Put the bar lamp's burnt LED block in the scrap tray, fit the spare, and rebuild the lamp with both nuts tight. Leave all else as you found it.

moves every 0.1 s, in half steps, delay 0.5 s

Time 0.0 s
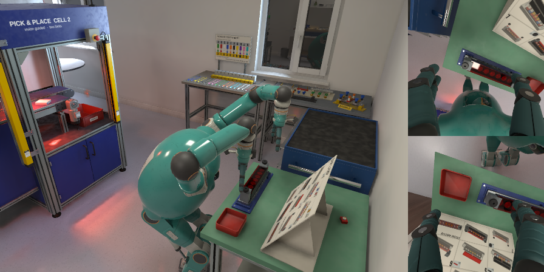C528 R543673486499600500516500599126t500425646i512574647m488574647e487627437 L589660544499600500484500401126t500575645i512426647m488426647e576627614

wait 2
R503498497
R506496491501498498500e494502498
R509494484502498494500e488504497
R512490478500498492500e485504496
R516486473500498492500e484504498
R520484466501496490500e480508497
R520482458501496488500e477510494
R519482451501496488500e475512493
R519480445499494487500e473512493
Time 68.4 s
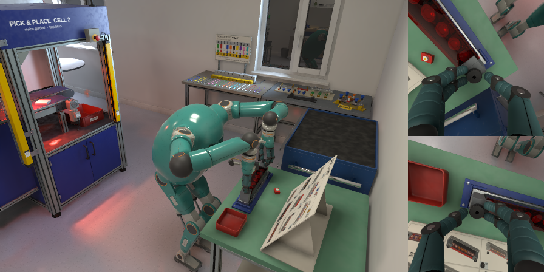C528 R550696498500600500541500591029t500477645i512522647m488522646e482647469 L582695557500600500487500599029t500524646i512477647m488478646e612651624

R500500500500500500500
hold
R500500500
hold
hold
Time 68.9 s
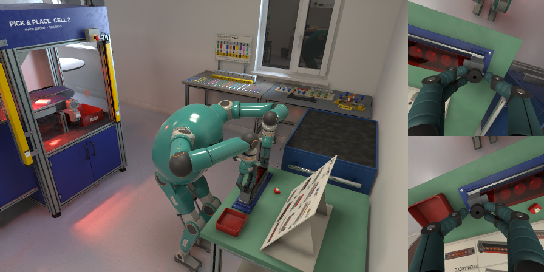C528 R549696498500600500574500568029t500477645i512522647m488522646e481647469 L582695557500600500528500596029t500524646i512477647m488478646e613653624

R500502500
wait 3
R500500500500494500500t500504500i500495500m500496500 L500500500500494500500t500494500i500505500m500505500
R500500500500486500500 L500500500500486500500
R500500500500466500500t500504500i500495500m500496500 L500500500500466500500t500494500i500505500
R501500498500446500500t500504500i500499499m500501500 L499500502500446500500t500499500i500501500m500501500
R501500498500420500500t500504499i500495498m500497499 L498500501500420500500t500492497i500506498m500506498
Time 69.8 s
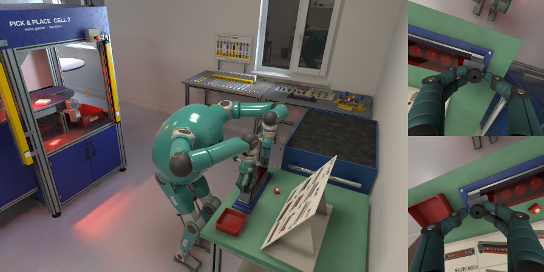C528 R549696498500600500574500568029t500477645i512522647m488522646e481647469 L582695557500600500527500596029t500524646i512477647m488478646e613653623

R502500501498398499500t500510496i500490496m500491497 L498500499500398500500t500484492i500512495m500512495e498480506
R502500501498388499500t500513494i500487495m500488496 L498500499499388502500t500479490i500516493m500517493
R502500501498386499500i500488496 L498498499498384499500t500481491m500516494
R502498501500384500500t500514494i500488496m500489496e502500501 L501498498500384500500t500481491i500516494
R501498502500386500500t500516493i500486496m500487496 L501498498499386502500
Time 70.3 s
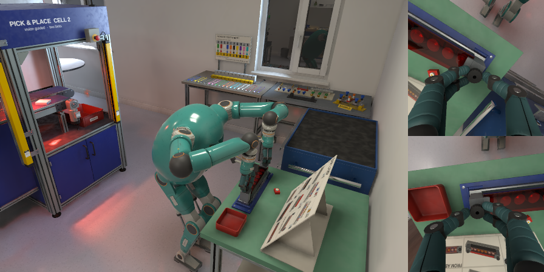C528 R549696498500600500540500592021t500482645i512519647m488520646e482648469 L582695557500600500486500599020t500518646i512481647m488481647e613652624

R501498502498386499500t500518492i500485495m500486495 L501498498500386500500e497480503
R501500502498384499500t500516493i500487495m500488496 L501498498500386500500
R501500502498384499500t500517492m500487495 L501498498498386499500
R499498504498386499500t500519491i500486494 L502498499498386499500
R499498504498386499500 L502498499500386500500e495476505
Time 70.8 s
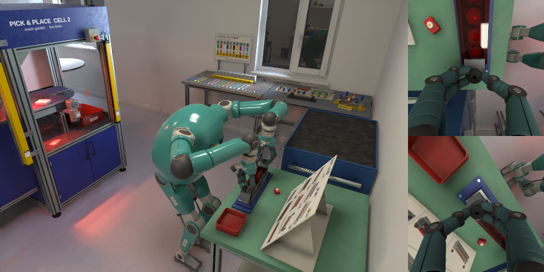C528 R550696498500600501441500580018t500482645i512517646m488518646e483650468 L582695556500600500407500537017t500517645i512483646m488482646e612648624

R499500504498388499500e504502501 L502498501500386500500
R499498504498386499500 L502498501500386500500
R497498503500386500500 L502498501500386500500
R497500503500386500500 L502498501498386499500
R497498503498386499500 L502498501498386499500e494474509
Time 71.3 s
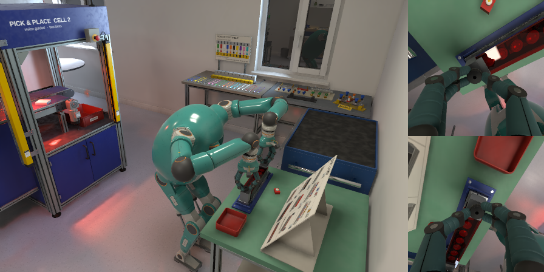C528 R550696498500600500401500486018t500482645i512516646m488517646e484652468 L582695556500600500423500437017t500517645i512483646m488482646e611643625

R496498501498386499500 L501498502499386502500
R496500501498386499500 L502500501499386502500
R498502501498386501500e502504499 L502500501500386500500
R496500501498386501500 L501498502500386500500
R496500499500386500500 L501498502500386500500
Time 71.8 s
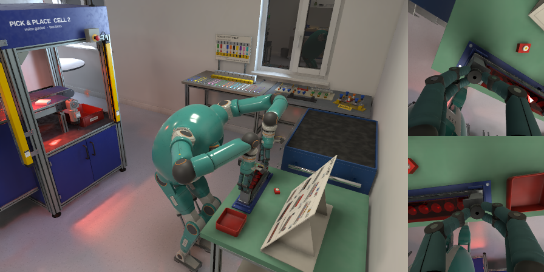C528 R550696499500600500464500407018t500483644i512517646m488518646e484654468 L582695556500600500518500402017t500517645i512483646m488483646e609637626

R498500499500386500500 L501500504500386500500e489474503
R498498499498386499500t500517493i500484495m500485495 L499498502500386500500
R499494498498384499500 L499494502500386500500
R499494498498386501500e502502501 L499494502499386502500e484470504
R501494498498394501500 L498494501498394501500
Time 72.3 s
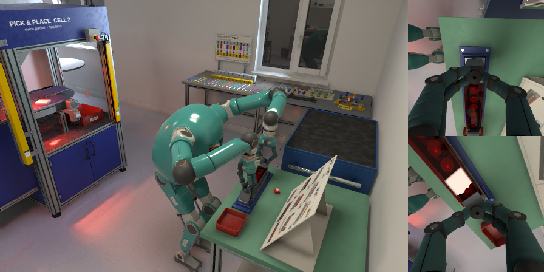C528 R549696499500600500564500423018t500483644i512517646m488518646e484656468 L583695556500600500595500468017t500517645i512483646m488482646e607632627

R501496498500432500500 L499496502500432500500
hold
Rt500515494i500487495m500488496 L500500500500496500500t500483493i500513496m500513496
Rt500512496i500490496m500491497 Lt500487495i500510497m500510497
hold
